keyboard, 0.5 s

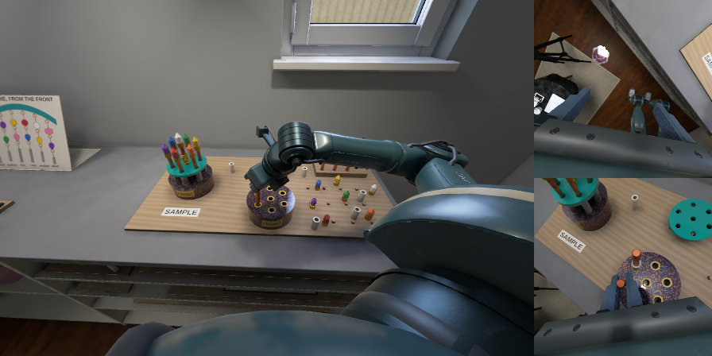R -27 344 374, -37 84 38, 73 1 69, 11. L -542 192 95, 0 100 0, 85 0 53, 110. Base. Head -32 40. Camera 488, 0 65 76, 100 0 0

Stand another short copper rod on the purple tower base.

R> r4 z18
